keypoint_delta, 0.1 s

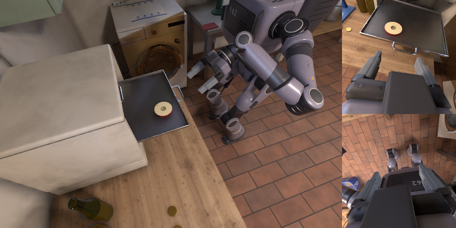R 180 293 804, 0 100 0, -31 0 95, 94. L 64 457 480, -78 53 -34, -40 0 92, 82. Camera 681, -6 81 59, 100 7 0

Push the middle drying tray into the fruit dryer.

R500500500 L496512503515500463483500536
